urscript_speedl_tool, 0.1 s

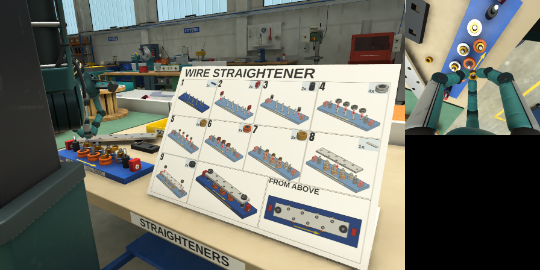R -322 193 733, 0 100 1, -61 1 -79, 14, tips 0 -15 152, 15 8 152, -12 7 152. Base. Camera 295, -1 28 96, 100 5 0

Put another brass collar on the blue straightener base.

speedl(in_tool([0.000, 0.000, 0.000, 0.00, 0.00, 0.00]), a=5)
rq_move(255)
set_thumb([0.000, 0.000, 0.000])
set_index([0.000, 0.000, 0.000])
set_middle([0.000, 0.000, 0.000])
set_base([0.007, 0.000, -0.01])
